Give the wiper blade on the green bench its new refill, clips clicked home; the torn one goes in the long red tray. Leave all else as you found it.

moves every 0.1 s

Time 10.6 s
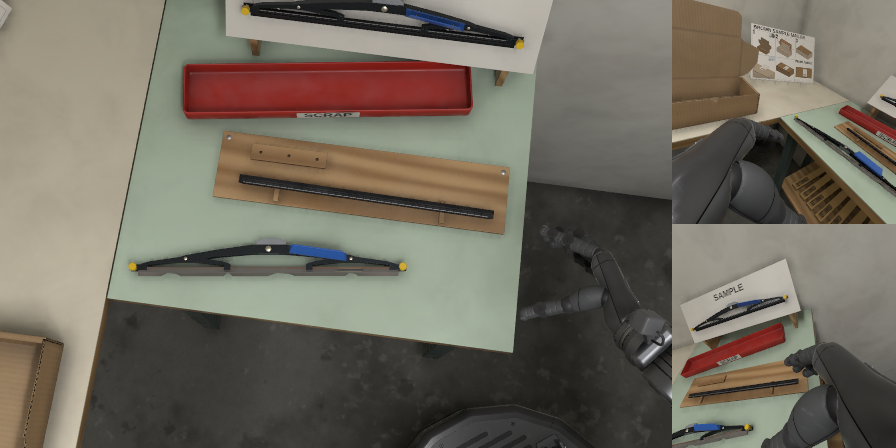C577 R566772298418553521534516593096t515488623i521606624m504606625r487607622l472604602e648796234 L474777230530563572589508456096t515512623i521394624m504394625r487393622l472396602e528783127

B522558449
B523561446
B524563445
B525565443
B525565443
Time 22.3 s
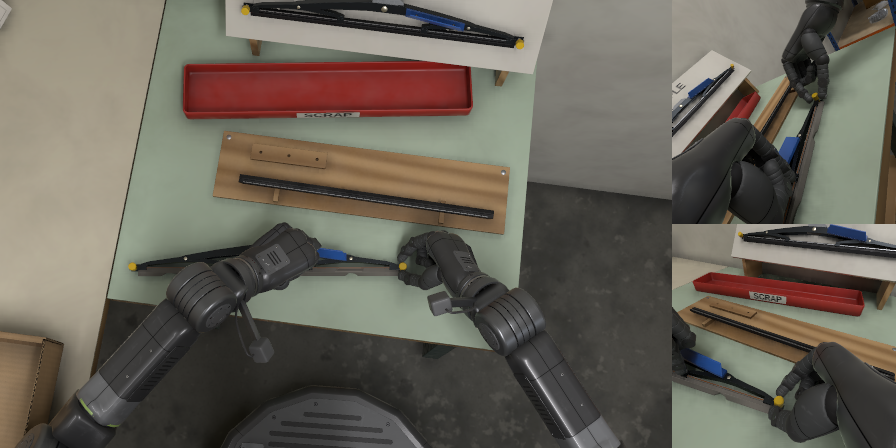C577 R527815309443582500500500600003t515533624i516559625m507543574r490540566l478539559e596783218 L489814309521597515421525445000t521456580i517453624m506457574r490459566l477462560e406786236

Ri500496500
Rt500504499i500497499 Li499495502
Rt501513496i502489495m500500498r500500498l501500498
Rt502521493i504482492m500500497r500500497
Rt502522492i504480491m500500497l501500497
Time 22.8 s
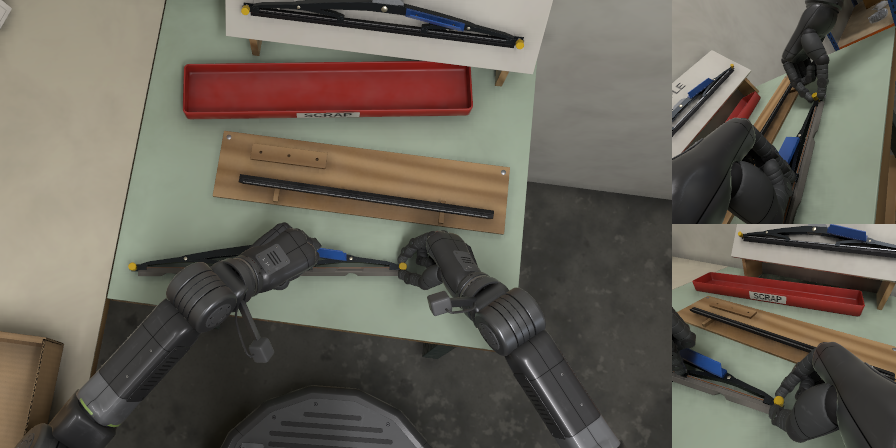C577 R527815309443582500500500600000t515534624i517556625m507544572r490540565l479539558e596783218 L489814309521597514421525444000t521456580i517454624m506457574r490459566l477462560e406786236

Rm500500497r500500497 Li499493502
Ri501480491m500500497r500500497l501500497
Rm500500497r500500497
Rt503521492m500500497r500500497l500500498 Li499492502
Rm500500497r500500497l500500498
hold
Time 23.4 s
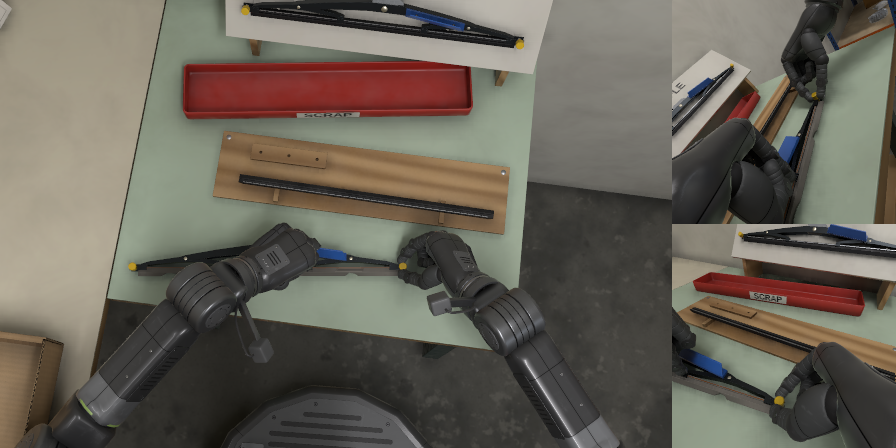C577 R527815309443582500500500600000t515535624i516555625m507544567r491540559l479539553e596783218 L489814309521597514421525444000t521456580i518454624m506457574r490459566l477462560e406786236

Rm500500497r500501498l500501498
R502500501 Li498491502
R502501501
Rm500501498r499501499l500501499 Li498490502
hold
Li498490502
Rr500501499l500501499 Li498489503
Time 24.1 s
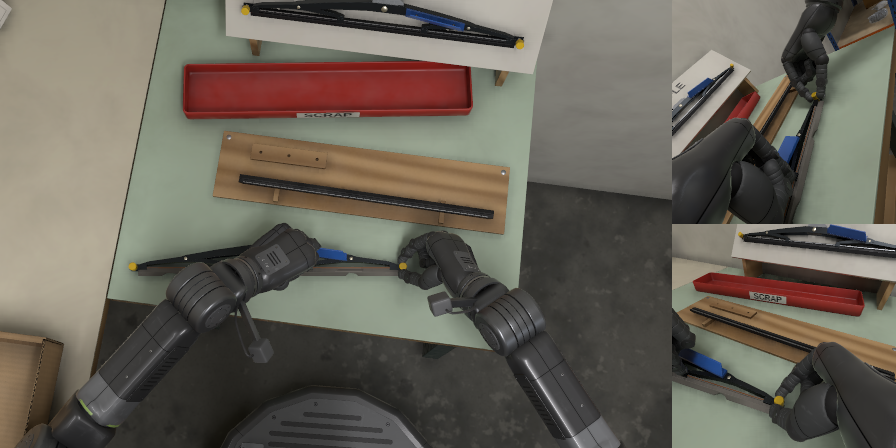C577 R527815309443582501500500600000t515535624i516556625m507545563r490541557l478541551e596783217 L489814309521597514421525444000t521456580i517453624m506457574r490459566l477462560e406786236

R501500501
R501498501
R501496501 Li499492502
R501493501
R500490501 Li499496501
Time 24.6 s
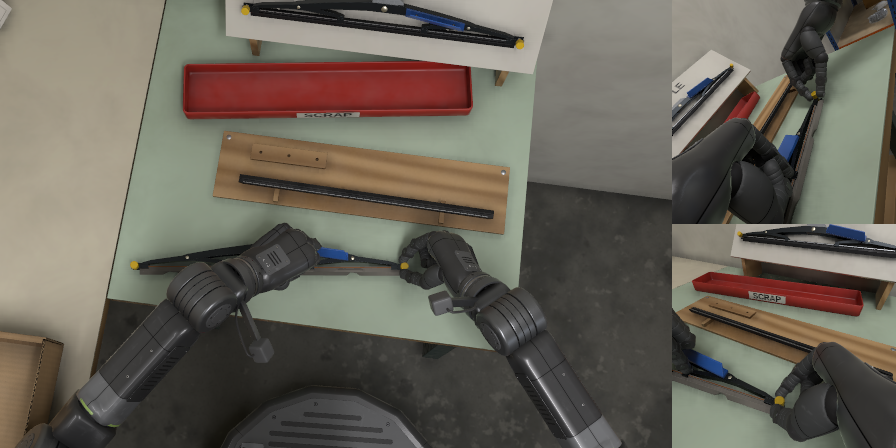C577 R527813309443582500501500600000t515535624i516556625m507545563r490542556l478542551e596782218 L489814309521597514421525445000t521456580i516447626m506457574r490459566l477462560e406786235

R500490501 Li500499500
R500493501
Li500501500
hold
R499500501
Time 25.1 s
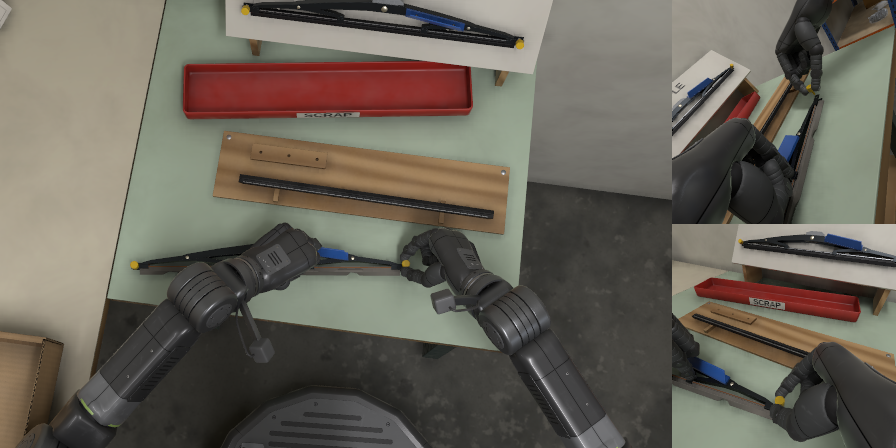C577 R527810309443582500500500600000t515535624i516556625m507545563r490542556l478542551e597782218 L489814309521597514421525445000t521456580i516447626m506457574r490459566l477462560e406786235

Li500501499
R499497501 L499503499i500499500
R499492500 L499496499i500502499e502501500
R495489505 L497490500499501501500i501504499e499499502
R488488513 L492484500500502500500i501505498
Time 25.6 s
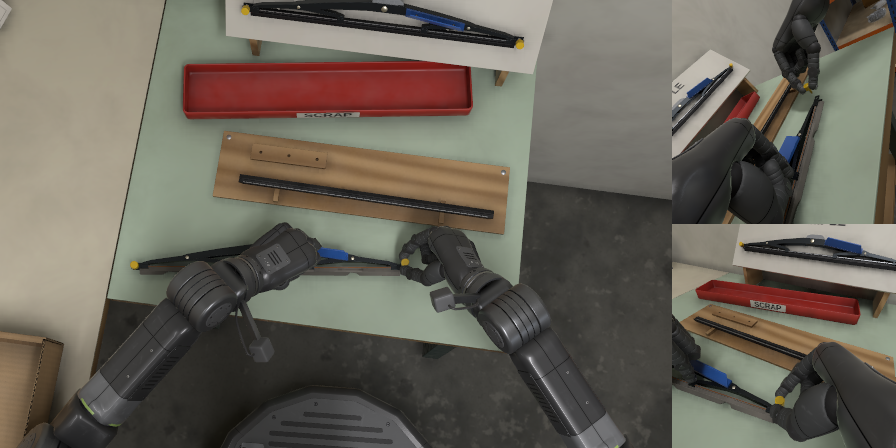C577 R527808310443582500500500600000t515535624i516556625m507545563r490542556l478542551e597782220 L489812309520597514420524445000t521456580i517448625m506457574r490459566l477462560e406786236

R481490522 L480486500500504500500i500502500
R477493528 L466493499500507499500i500502500
R474496532 L454499499500510499500
R473497533t505521492i504481491r500501499 L449501498500511499500
R474498533 L446500497500511499500e464474490
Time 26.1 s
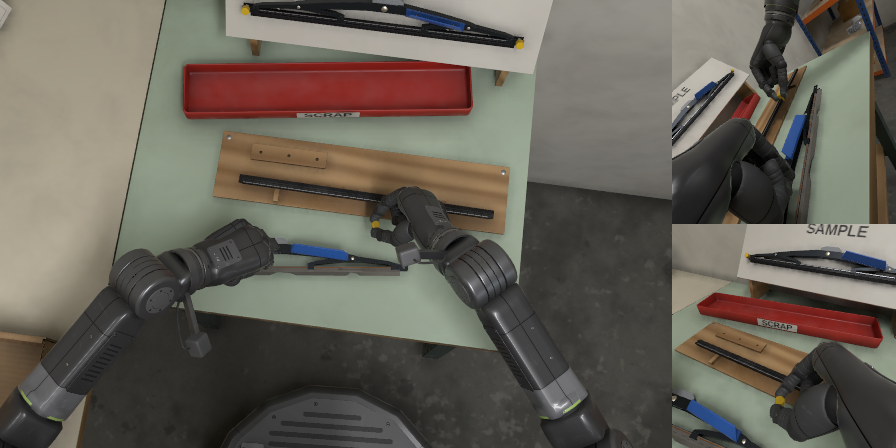C577 R515805325443582500500500600000t515535624i516556625m507545563r490542556l478542551e584784235 L471809308522597511414525456000t521456580i517451625m506457574r490459566l477462560e389776235

R475499532500502500500 L446500497500511499500e471477489
R475501531500504501500 L448500497500512499500
R475502532500506501500 L448499498500512498500
R476504531499506501500e472492525 L448499498500512498500
R476504530499506501500e478487527 L447499498500512499500
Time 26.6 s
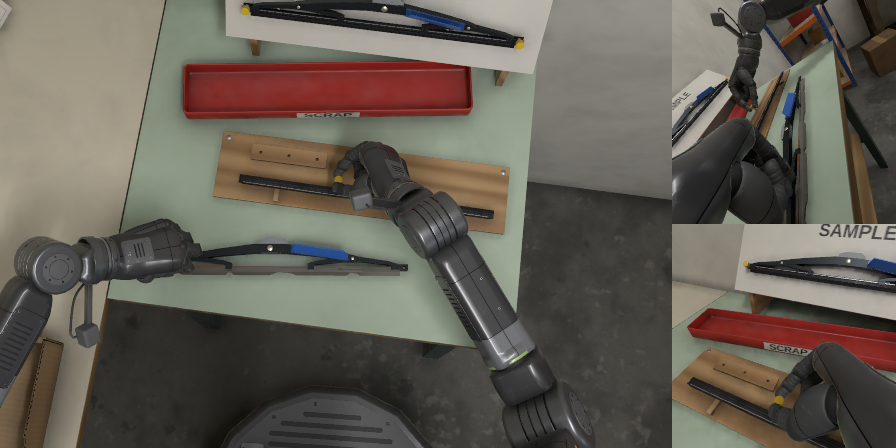C577 R501806342442581502507502600000t516535624i516556625m507545563r490543555l478542550e569781250 L442809307527596507407528475000t521456580i517452625m506457574r490459566l477462560e377765230

R480504527500506501500e479488522 L450500497500512500500
R484505521500505501500 L454500497500511500500
R490507513 L463499497500509499500
R496509506 L474499498500506500500
R501507501501501500500 L486499499500504500500
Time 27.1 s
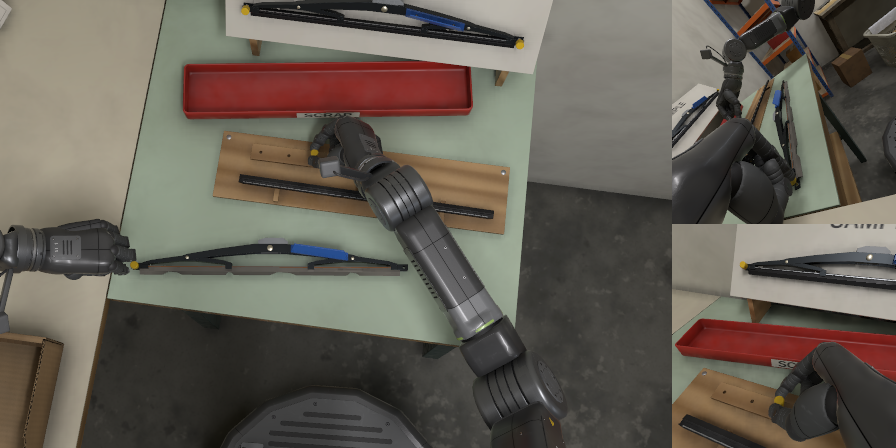C577 R493810352441581505513503599000t516535624i516556625m507545563r490543555l478542550e560777258 L419809307529596502405530492000t521456580i517452625m506457574r490459566l477462560e374760232

L495499499
hold
hold
hold
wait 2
R500498498 L502498499
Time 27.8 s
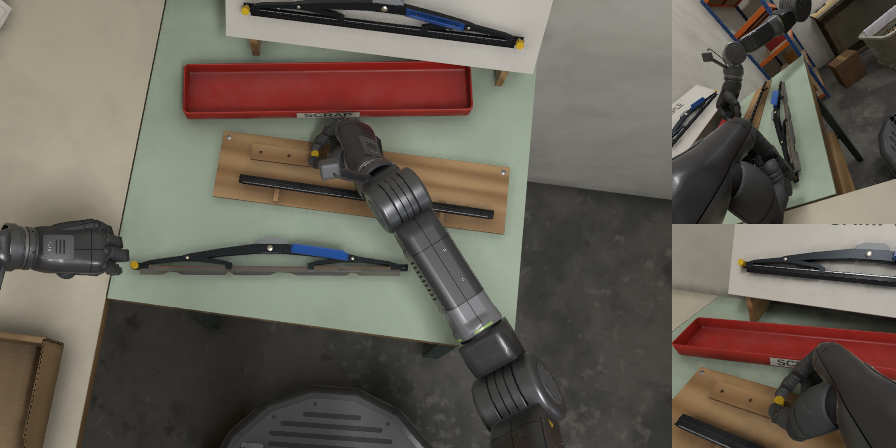C577 R493810352441581506513502599000t516535624i516556625m507545563r490543555l478542550e560778257 L418809307529596502405529493000t521456580i517452625m506457574r490459566l477462560e374760233

hold
Rt502521492i503481492
R501499499
hold
Rt505519492i496481490
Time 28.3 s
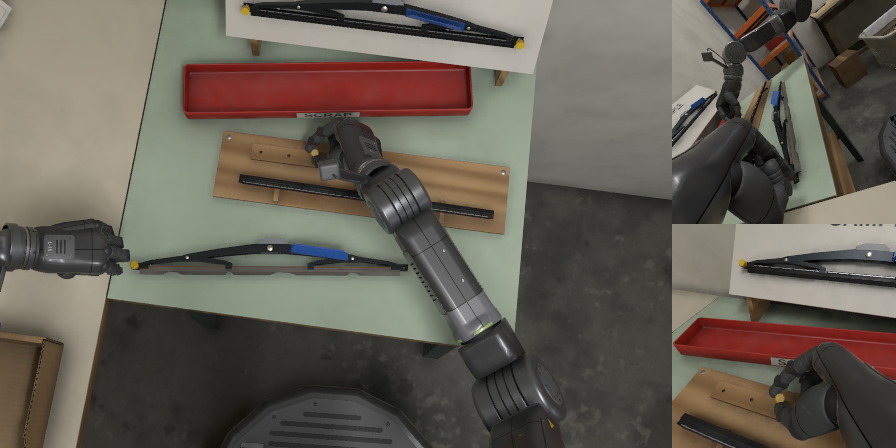C577 R493810352441581506513502599000t512542621i524550624m507545563r490543555l478542550e560778257 L418809306529596502405529493000t521456580i517452625m506457574r490459566l477462560e374760232

R502500499t506516494i495483492
R503502499499500499500t504508497i497491496
R504503499t506509497i500489495
R503503500t506493505i498507504m499499512r500497511l501497509
Rt506495505i498505504
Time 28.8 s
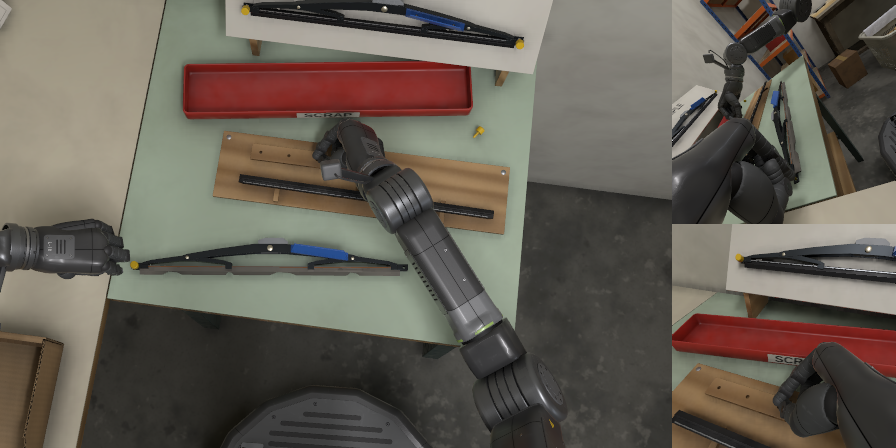C577 R494812352442581505514503599000t508544622i517548624m506543569r490540561l479540555e560778257 L418809306529596502405529493000t521456580i517452625m506457574r490459566l477462560e374760232

Rt507497504i499504503
Rt506501501i500499500m500500502
Rt503506498i501494498m500500498r500501498l500501499
Rm500500497r500500497l500500498
Rm500500497r500500497l500500497
